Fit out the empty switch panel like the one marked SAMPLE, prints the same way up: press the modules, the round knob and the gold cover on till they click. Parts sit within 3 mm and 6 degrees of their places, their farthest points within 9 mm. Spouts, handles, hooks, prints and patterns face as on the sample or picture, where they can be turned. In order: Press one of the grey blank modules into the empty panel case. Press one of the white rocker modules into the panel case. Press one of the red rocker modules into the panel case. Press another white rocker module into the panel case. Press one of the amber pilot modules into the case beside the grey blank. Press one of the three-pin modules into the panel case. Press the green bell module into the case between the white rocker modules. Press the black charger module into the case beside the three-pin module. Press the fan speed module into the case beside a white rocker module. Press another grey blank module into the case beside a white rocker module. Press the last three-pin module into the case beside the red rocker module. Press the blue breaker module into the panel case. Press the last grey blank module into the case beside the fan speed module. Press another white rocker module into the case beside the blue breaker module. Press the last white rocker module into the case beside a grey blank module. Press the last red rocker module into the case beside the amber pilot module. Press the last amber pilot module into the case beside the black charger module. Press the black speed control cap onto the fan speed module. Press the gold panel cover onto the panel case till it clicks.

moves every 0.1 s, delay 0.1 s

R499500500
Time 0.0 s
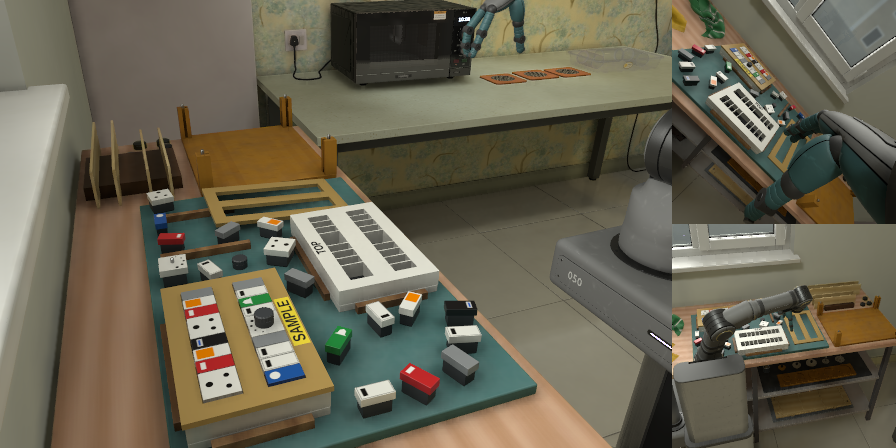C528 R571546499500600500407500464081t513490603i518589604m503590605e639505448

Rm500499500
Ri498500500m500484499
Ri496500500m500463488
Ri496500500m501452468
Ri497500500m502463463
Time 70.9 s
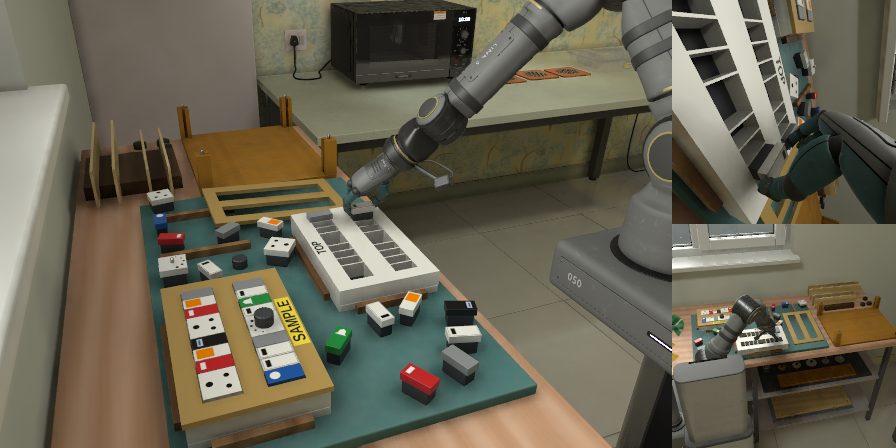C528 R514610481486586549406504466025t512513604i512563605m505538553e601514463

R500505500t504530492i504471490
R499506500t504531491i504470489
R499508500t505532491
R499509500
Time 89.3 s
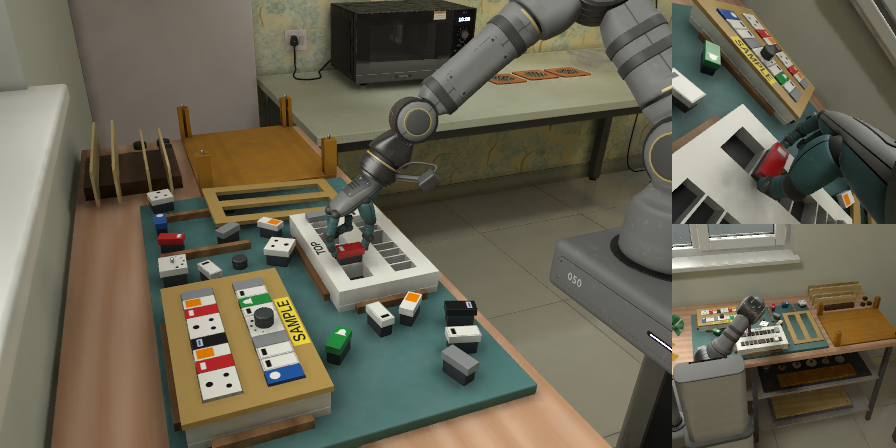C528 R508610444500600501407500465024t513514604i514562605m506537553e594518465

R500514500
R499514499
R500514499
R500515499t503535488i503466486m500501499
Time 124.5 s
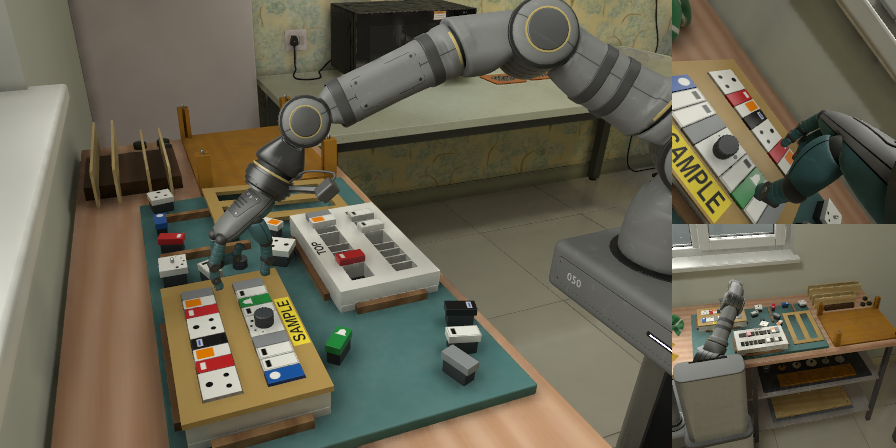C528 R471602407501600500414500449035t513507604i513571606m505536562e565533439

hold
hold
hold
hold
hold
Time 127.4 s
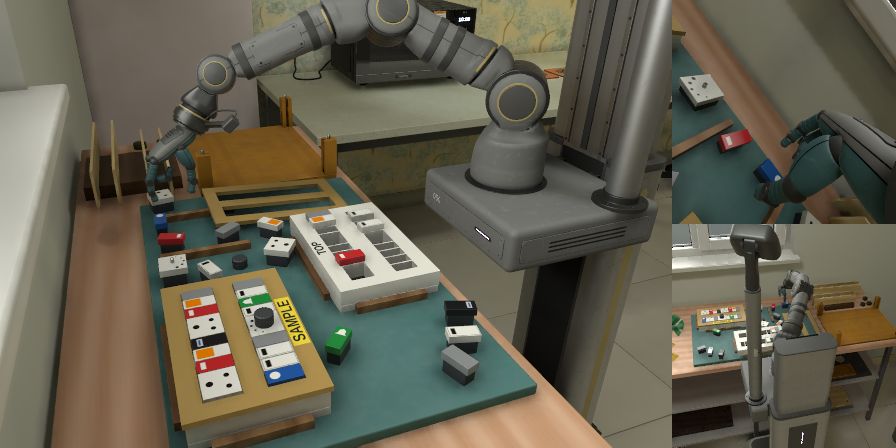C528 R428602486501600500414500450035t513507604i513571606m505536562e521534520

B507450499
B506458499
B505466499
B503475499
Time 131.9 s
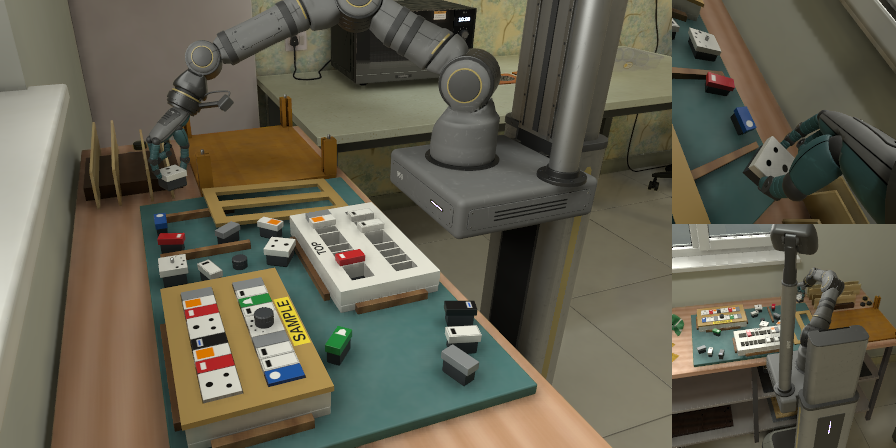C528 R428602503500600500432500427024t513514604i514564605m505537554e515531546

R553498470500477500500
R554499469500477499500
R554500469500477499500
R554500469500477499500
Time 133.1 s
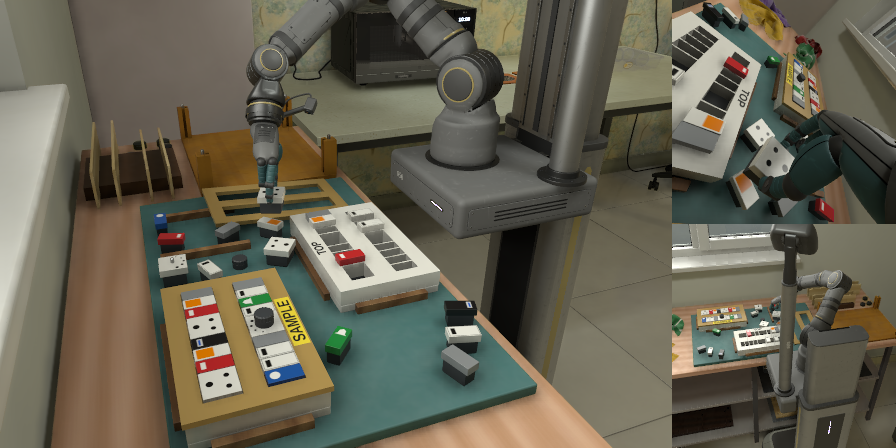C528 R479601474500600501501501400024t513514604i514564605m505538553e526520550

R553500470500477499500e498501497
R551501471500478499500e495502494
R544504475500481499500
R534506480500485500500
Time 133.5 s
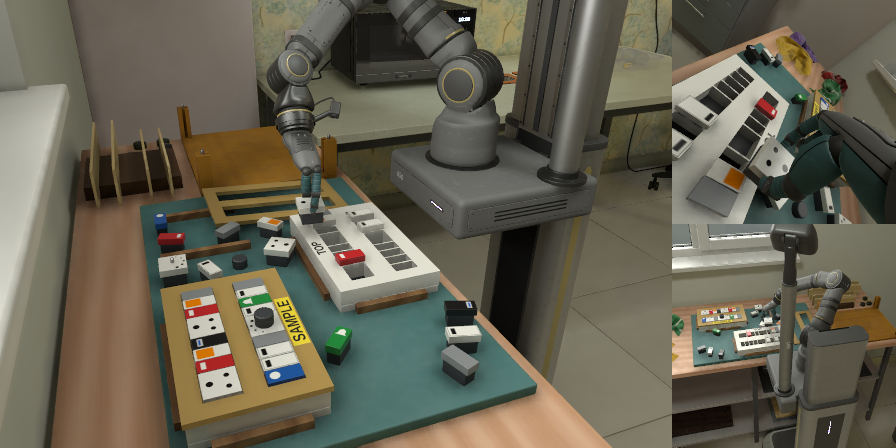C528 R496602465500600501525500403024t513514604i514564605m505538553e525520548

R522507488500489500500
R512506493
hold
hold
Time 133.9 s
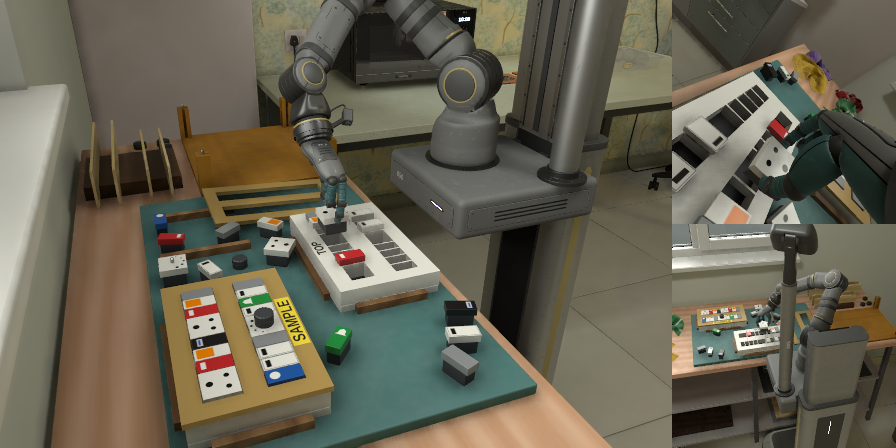C528 R502604462500600501535501406024t513514604i514564605m505538553e523521546

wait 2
R500501500498500499500
R500503500497501499500
R500506500
R500509500
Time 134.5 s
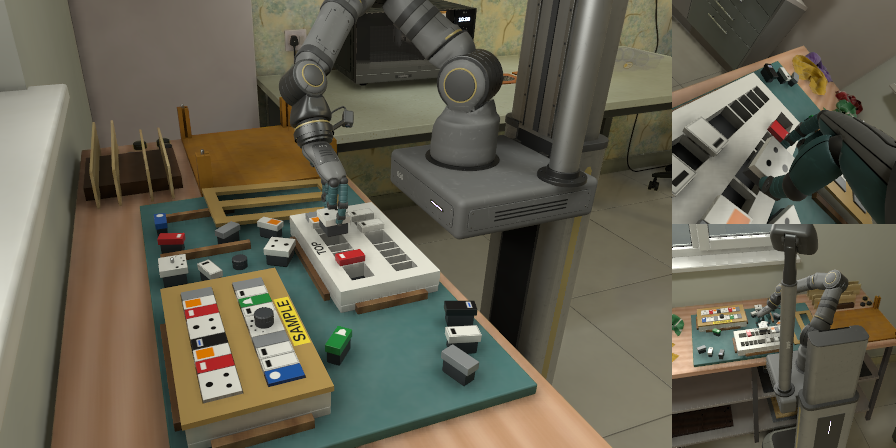C528 R502604462501600499534498406024t513514604i514564605m505538553e522522547

R500511500499500500500
R500512500
R500510500
R500508500
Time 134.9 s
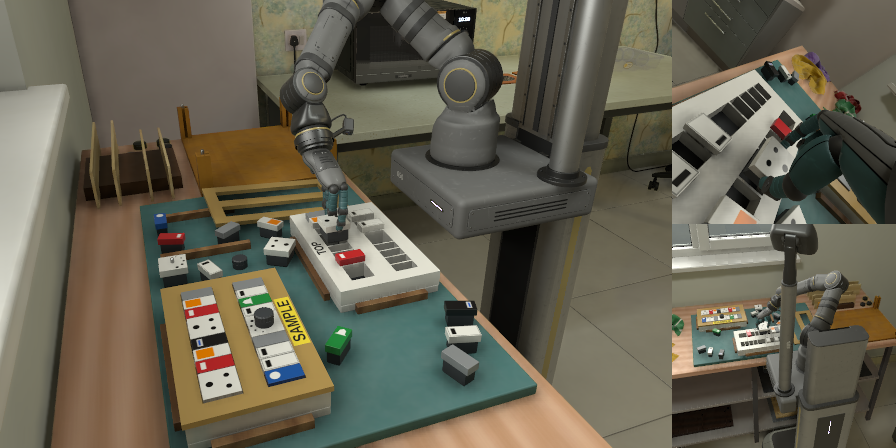C528 R502608462501600498534497406024t513514604i514564605m505538553e521524547

R499505500
hold
R500501500
Rt502516498
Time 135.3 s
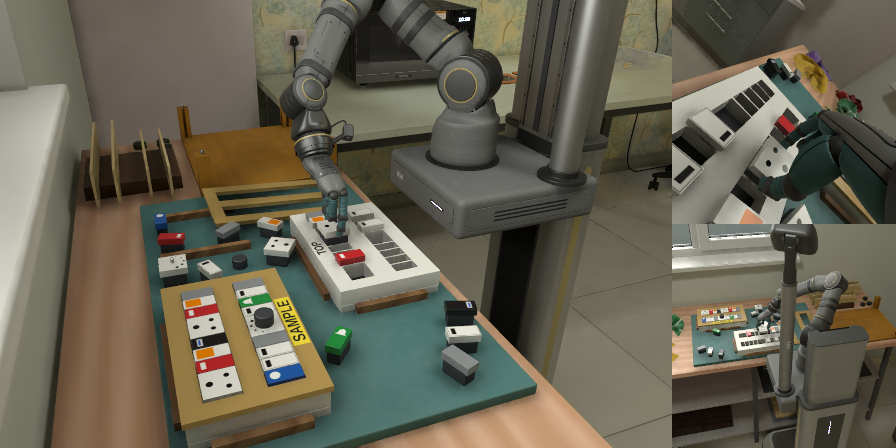C528 R502610462501600498534497406025t513514604i514564605m505538553e520524547

hold
hold
R500501500t503526494i502477494
R500504500t504535488i504468488
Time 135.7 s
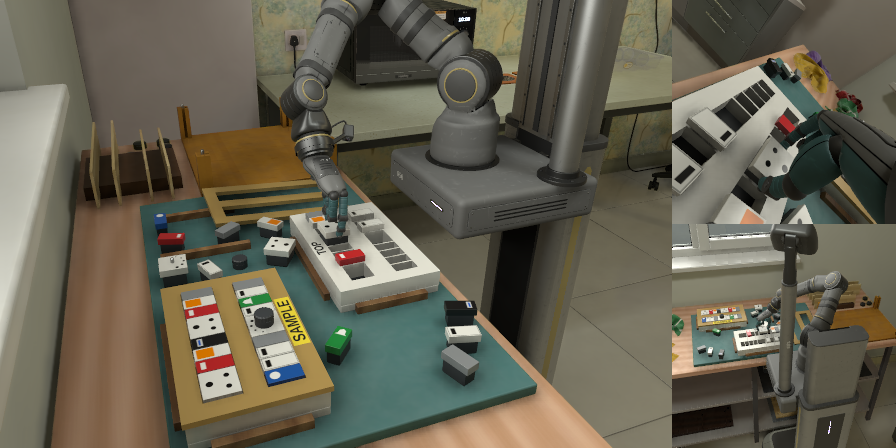C528 R502610462501600498534497406025t513513605i514564605m505538553e520524547

R500506500t504536487i504467487
R500508500t504537487i505466487
R500509500i506466487
R500509500
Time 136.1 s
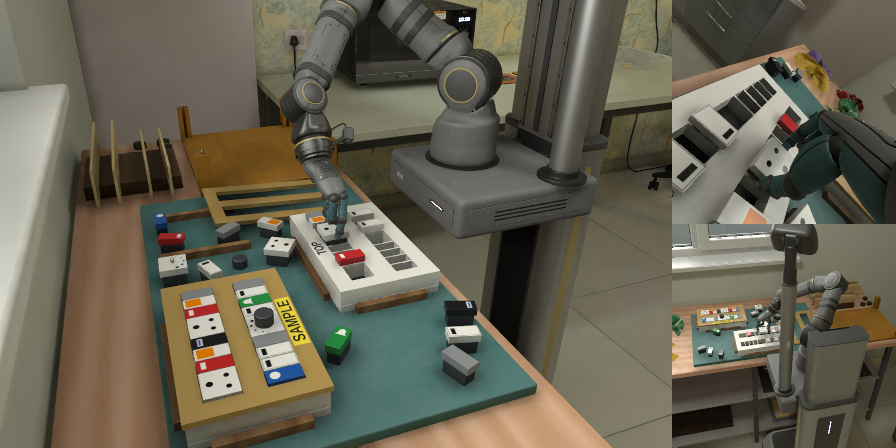C528 R502612462501600498534497406024t513514605i514563605m505538553e519525547

R500507500
hold
hold
hold
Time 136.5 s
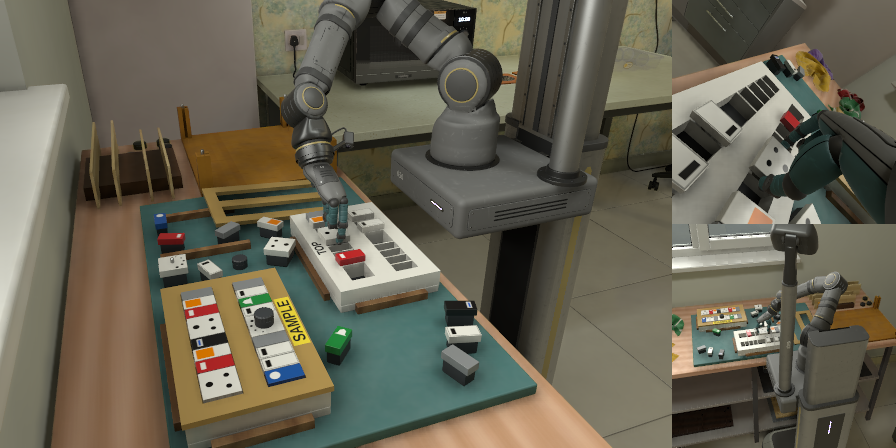C528 R502613462501600498534498406024t513514605i514564606m505538553e519526546

R499502500t502519496i502481496
R499500500t499500500i500499500
Rt500499500i500501500
Rt500499500i500501500
R500500500t500499500i500502500
R500499500t500498500i500502500
R500496500t500494500i500506500m500499503
R499492500i500504500m500500505
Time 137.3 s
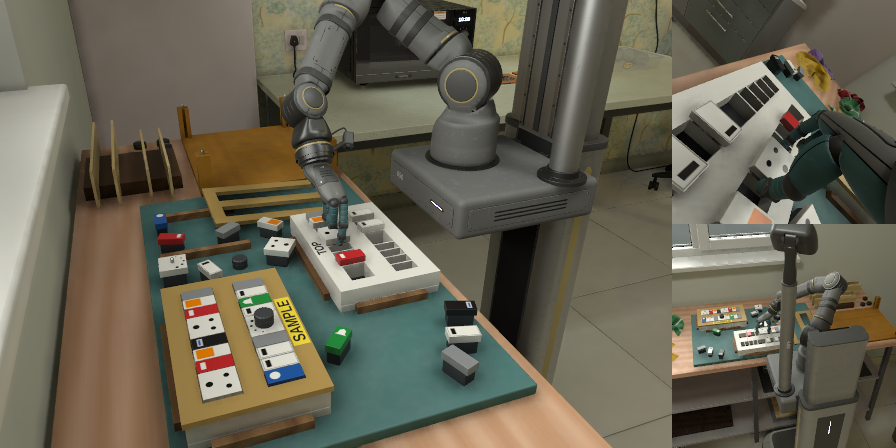C528 R502613462501600498534497406030t513510605i513568606m505537554e519526547

R499489501t500498500i500501500m500500505
R499488501t500501500i499499500m500500505
Rm500500504
R500495500t500502500m500499504
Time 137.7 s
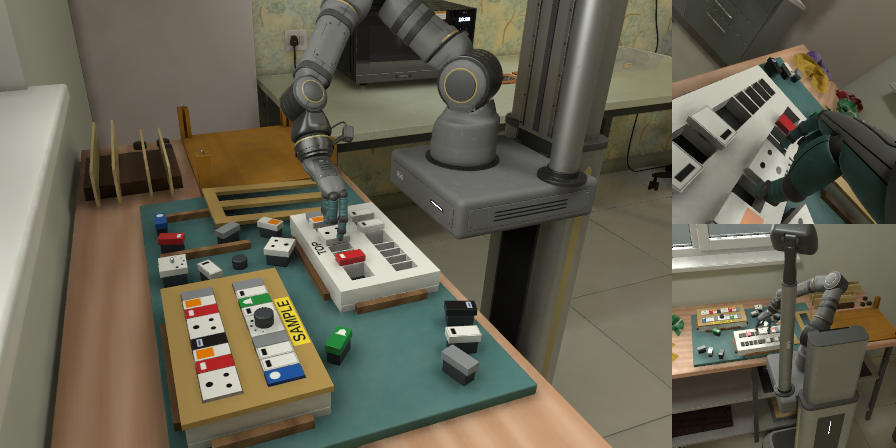C528 R502609462501600498534497406033t513508605i513569606m505537560e520524547

Rm500500502
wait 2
R500500501501500500500t499502500i500498500
R500500501503500501500t499508500i500492500
Rt500511500i500488500
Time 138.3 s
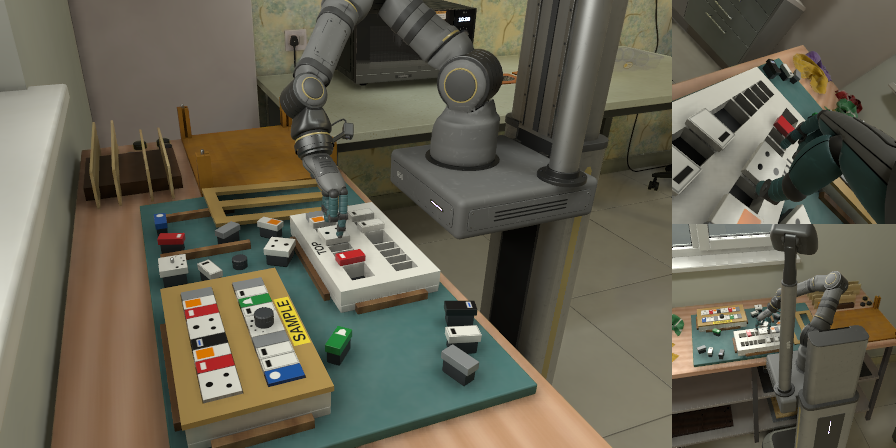C528 R502609462501600498534498406030t513510605i512568606m505537562e521524547

R500500500t500511500i500488500
R500502500t500504500i500493500
R500504500t500504500i500496500
R500509500t500501499i500496499
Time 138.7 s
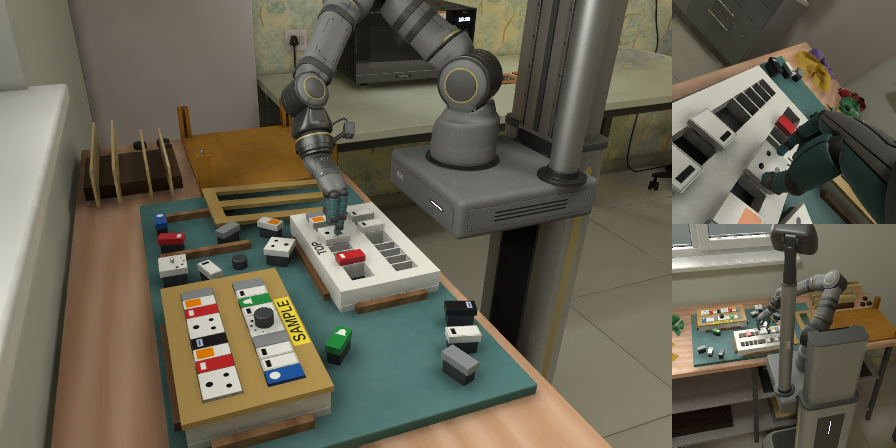C528 R502609462500600500534500406014t513520605i513556606m505537562e521523546

R500512500t501508498i501492498m500500499
R500513501t500501500i500499500m500500501
R499515502t501506499i501495499m500500499
R499515502t501511498i502490497m500500498
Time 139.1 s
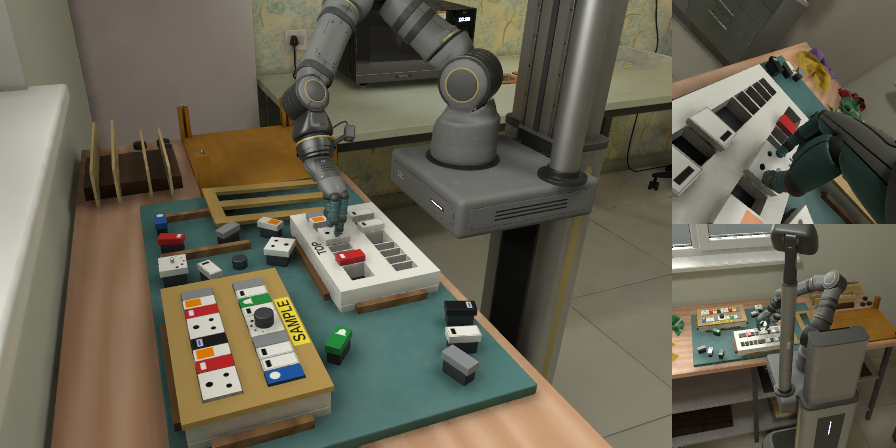C528 R502610461500600500534500406011t513522604i513554605m505537562e520524545

R499513502t501515496i502486495
R499507502m500500497
R500500500i501493498m500500497
R501498498t500497502i498513504m500500502
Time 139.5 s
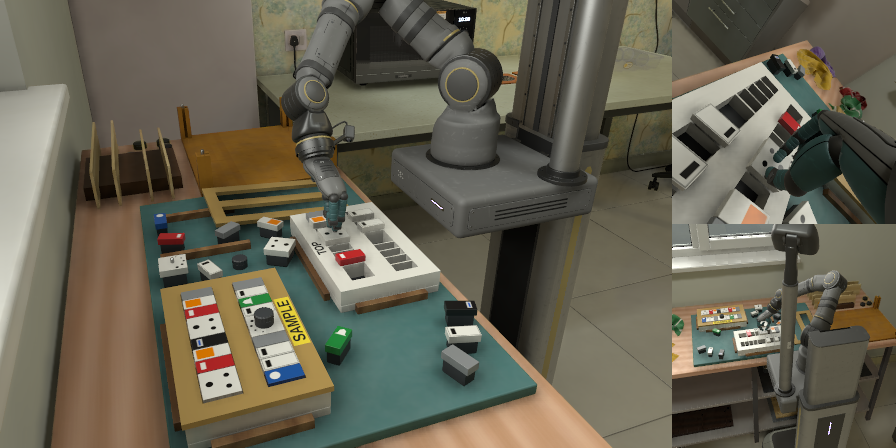C528 R502611463500600501534501406000t513527602i515541601m505537559e520523545

R501497498t500494503m500500502
Rt499491503
Rt500493502i499506501m500500502
Rt500498500i500502500
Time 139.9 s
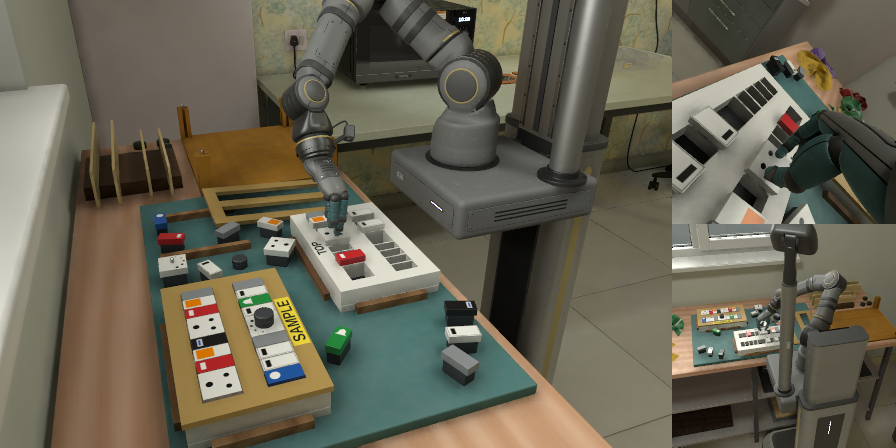C528 R502610462500600500534500406010t513523605i513554605m505537561e520523545

R500499500t500497499i500503500
R500496500t500492499i500508500
R500493497500501500500t500487500i500513501
R500491490500504500500t500487500i500513500
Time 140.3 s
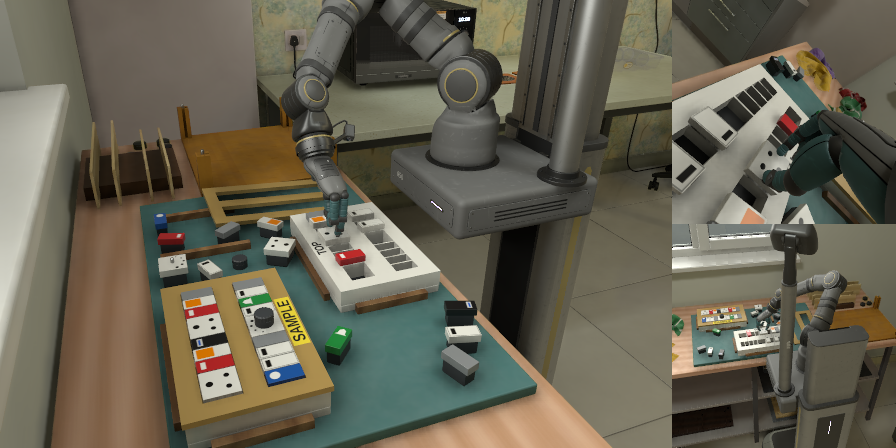C528 R502610462500600500534500406018t512518604i513560605m505537562e521523546

R500491478500508500500i500509500
R500492462500513500500t500496500
R500494448500518500500
R501497438500521500500
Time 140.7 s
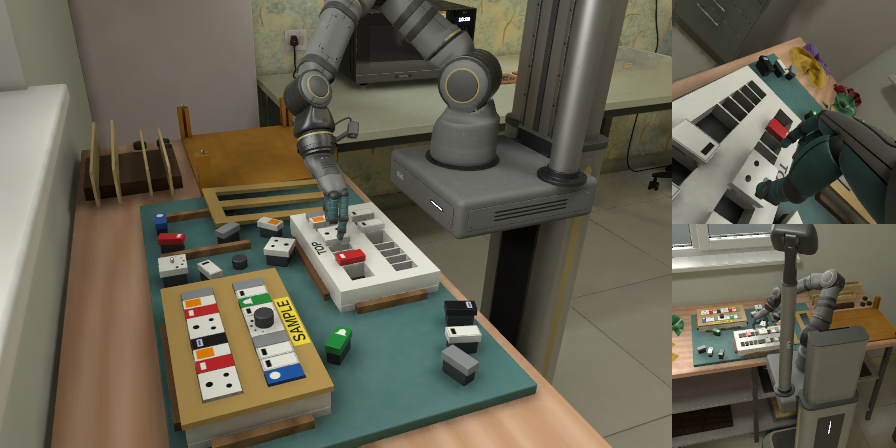C528 R502607454500600501525501403034t512508604i513571605m505537562e521520538

R501498434499522500500
R502499433499522500500
R501499433499522501500
R501499432500522501500
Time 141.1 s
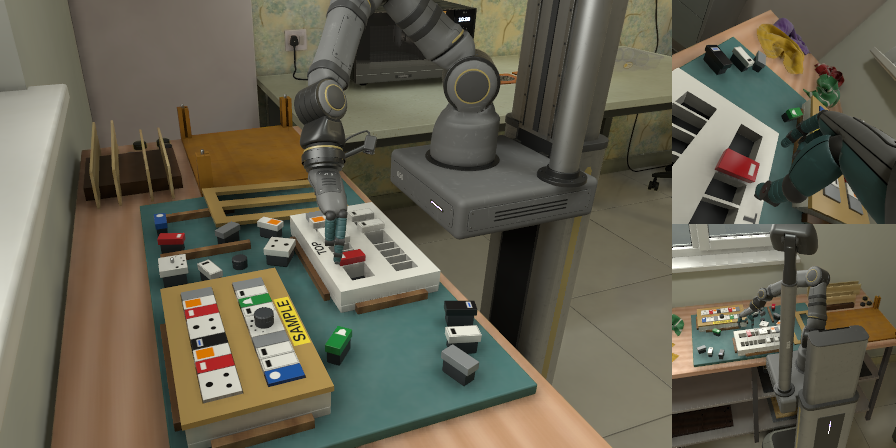C528 R503607434501600501502501400034t512507605i513571605m505537562e524517519

R501499432499523501500
R501500433499522501500
R502502437499521501500
R501505447499518501500
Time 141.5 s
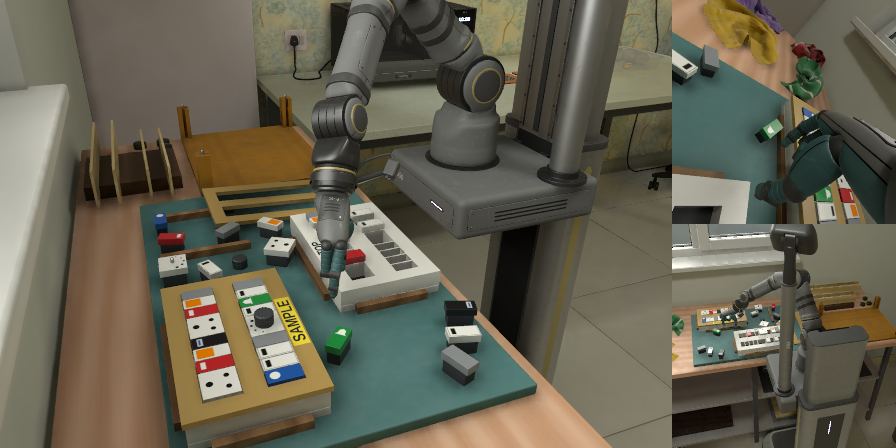C528 R504607412501600501477501403034t512507605i513571605m505537562e532519497

R501507460499514501500
R500507476499510501500
R500507488
R499504496500503501500
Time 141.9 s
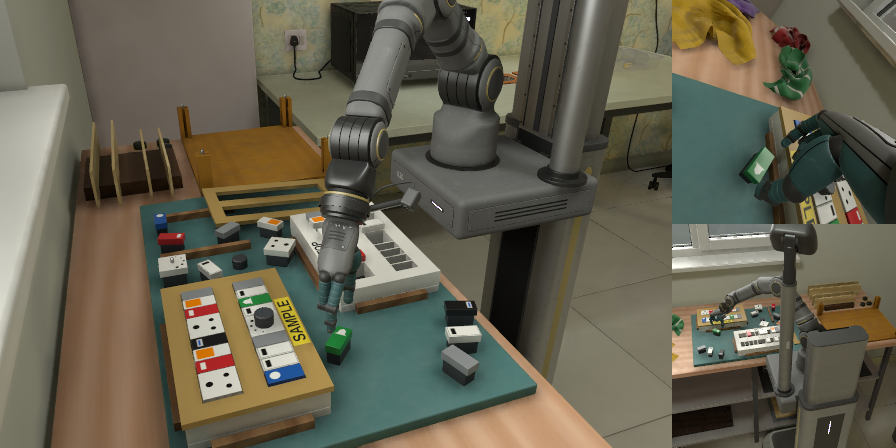C528 R504609399501600500463500407034t512507605i513571605m505537562e538523487

hold
hold
hold
hold
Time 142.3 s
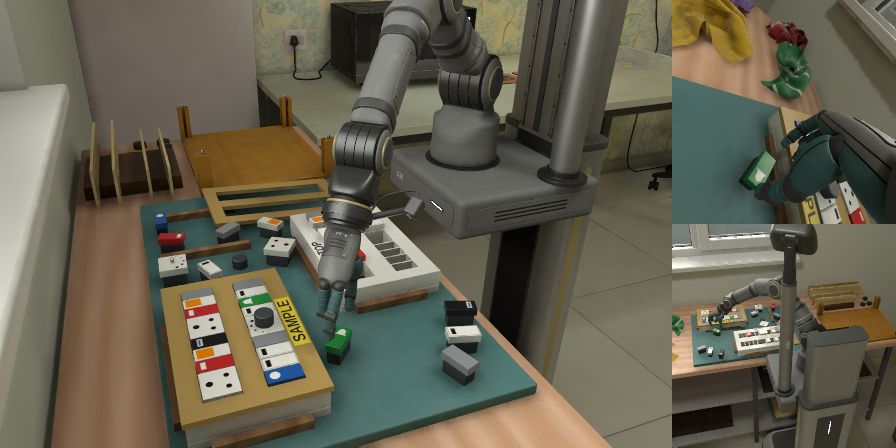C528 R504610399500600500461500408034t512507605i513571605m505537562e539523486

hold
hold
R499499502
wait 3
R499501501
R499503501
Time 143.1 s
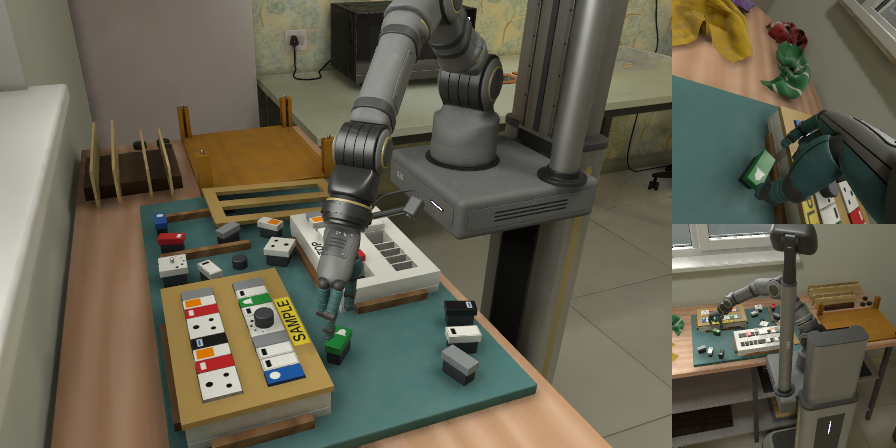C528 R504610399500600500461500408034t512507605i513571605m505537562e539523486

R499507501
R500511501
R500514501
R500515501
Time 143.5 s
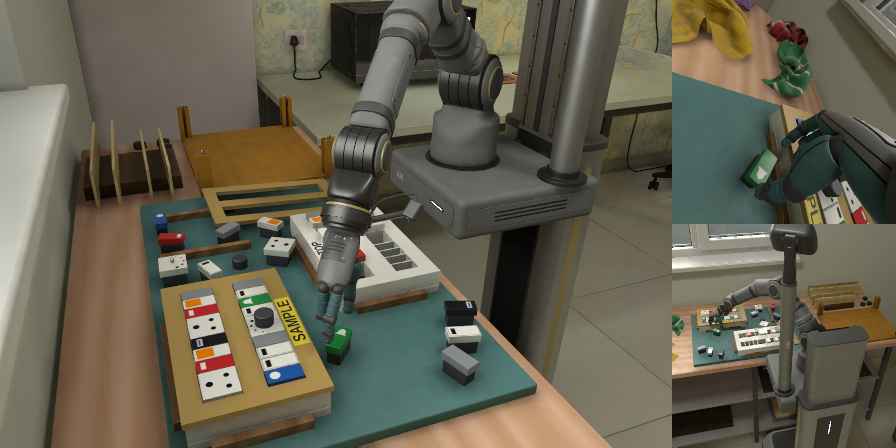C528 R504612399500600500461500408034t512507605i513571605m505537562e538525485

R500513501
R500510500
R500506501
hold
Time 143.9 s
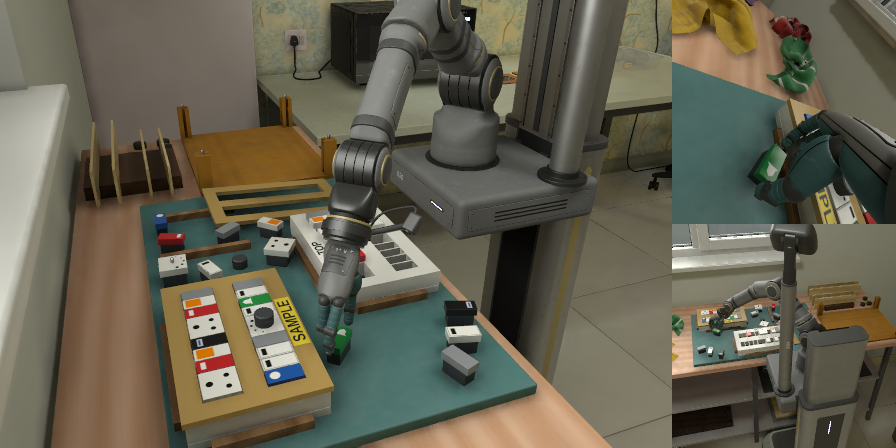C528 R504617399500600500461500408034t512507605i513571605m505537562e538526484

R499501501
hold
hold
hold
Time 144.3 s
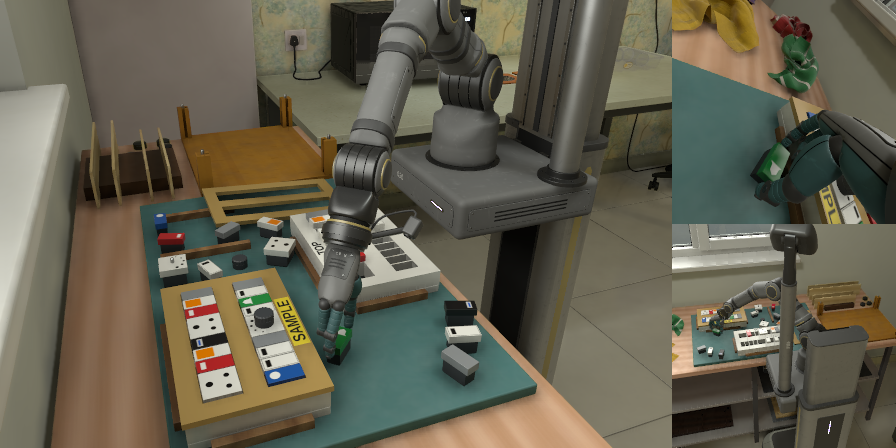C528 R504617399500600500461500408034t512507605i513571605m505537562e538527484

Rt500506500i500495500
hold
Ri500495500
Rt500504500i500495500
Rt500504500i500495500
Rt500503500i500497500
Rt501509499i501492499m500500498
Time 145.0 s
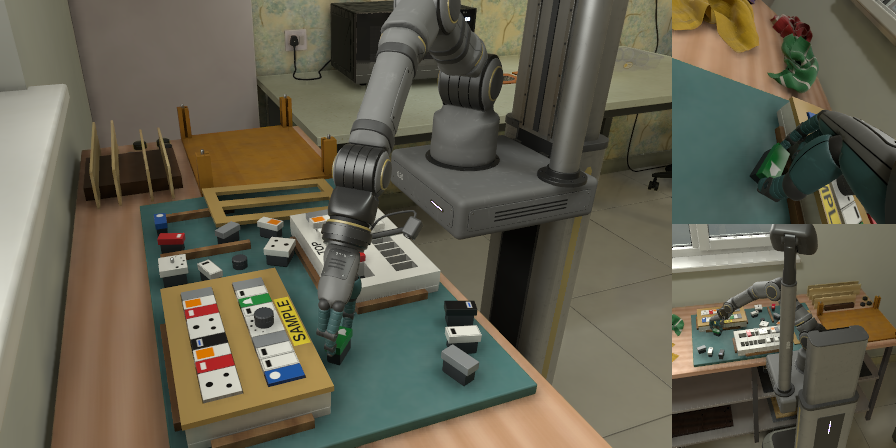C528 R504617399500600500461500408026t513513605i513565605m505537562e538527484

Rt501514498i501487498m500500497
R500496501t501515497i501486497
R500492501t501516497i502484497m500500497
R500482501i502484497m500500497
R499470501
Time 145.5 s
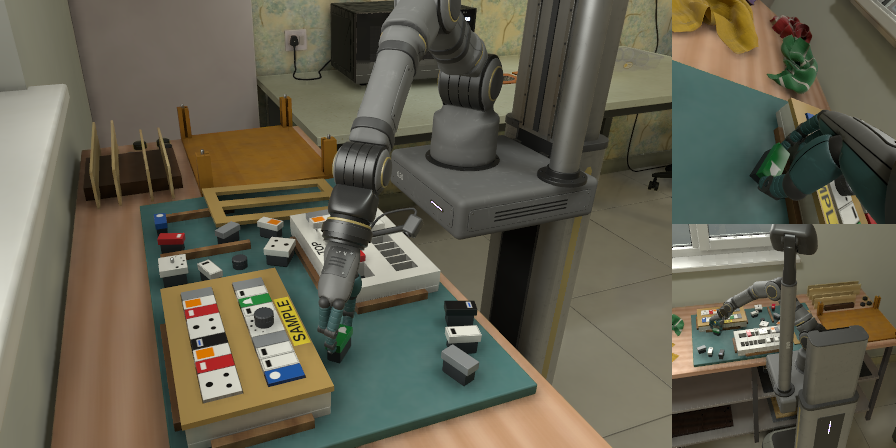C528 R504615399500600500461500408024t513514605i513564605m505537558e538526484

R499463503500496499500m500500497
R500462508500491499500
R501470515500485499500
R503480522500480500500m500500498
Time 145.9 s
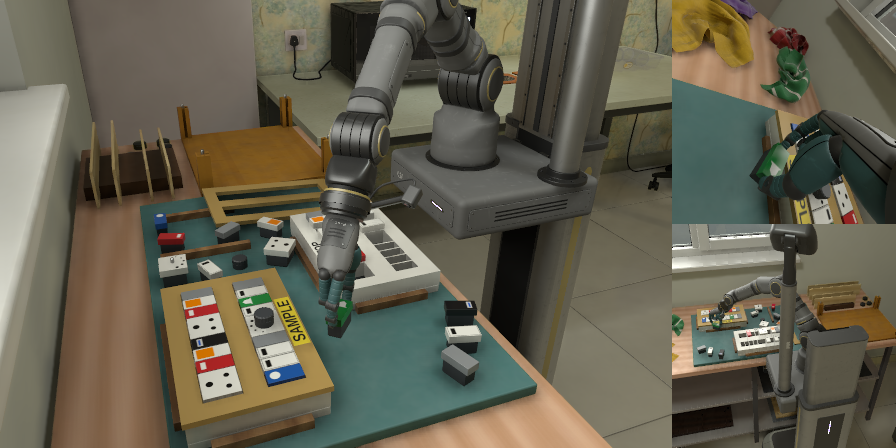C528 R504604400500600500468500405024t513514605i513564605m505537555e537521491

R504488527500476500500
R504493529500475500500
R504496530500474500500m500501499
R504498530500474500500
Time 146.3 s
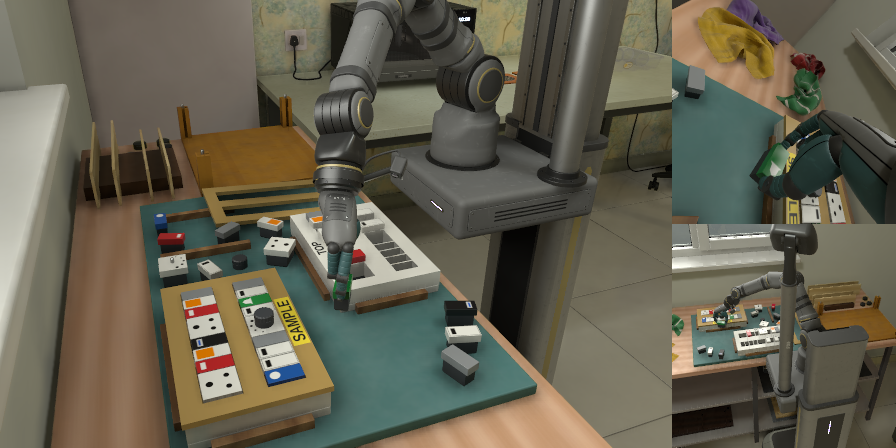C528 R506601409500600500494500400024t513514605i513564605m505537554e529520501

R504498531499474499500
R504499531499474499500
R504499531500475499500
R505500531500474500500
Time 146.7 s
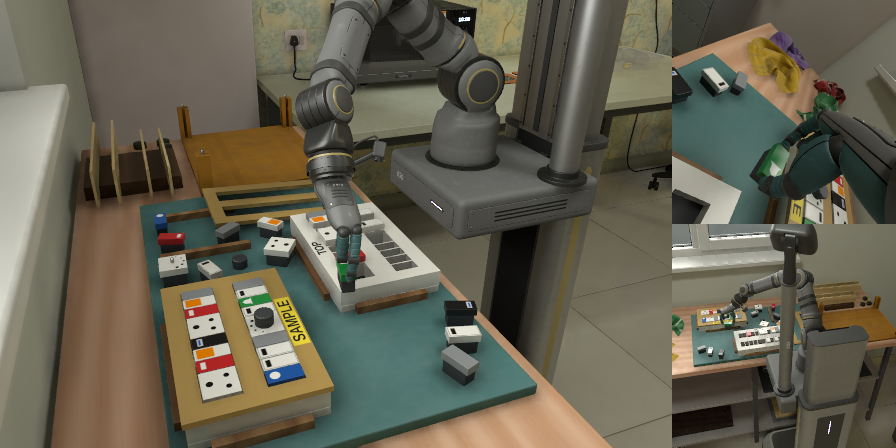C528 R507601419500600500523500403025t513514605i513564605m505538553e521522511

R505499530500474500500
R505500530500474500500
R504499530500475499500
R504500531500475499500
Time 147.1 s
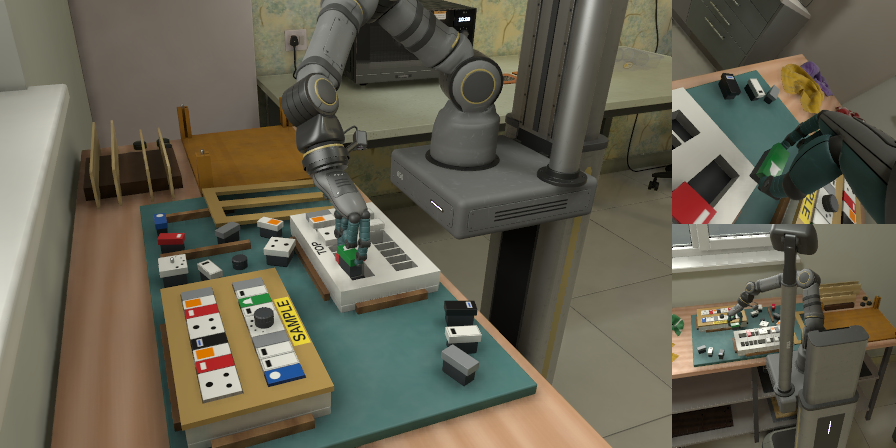C528 R509601428500600499549500413025t513514605i513564605m505538553e517524518

R504499531500475499500
R505500531500474500500
R505500531501474500500
R505500530501474500500
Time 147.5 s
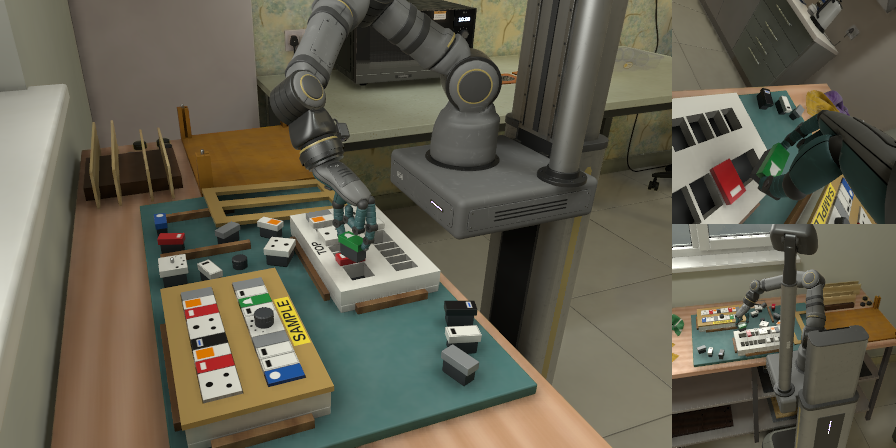C528 R510601438500600499572499430025t513514605i513564605m505538553e515527523

R504499530501475500500
R504499530500475500500
R504500531500475500500
R505500531500475500500
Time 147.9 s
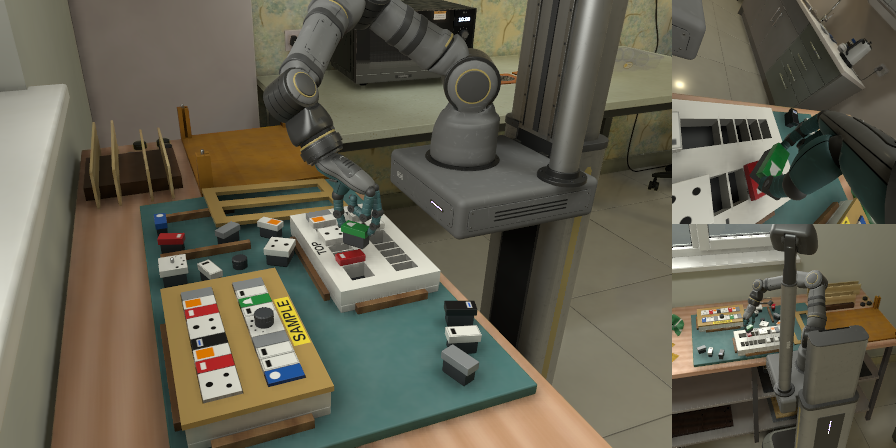C528 R511601448500600499588500453025t513514605i513564605m505538553e513528526

R505500530500474500500
R505500530501474500500
R505500530501474499500
R504499530501475499500
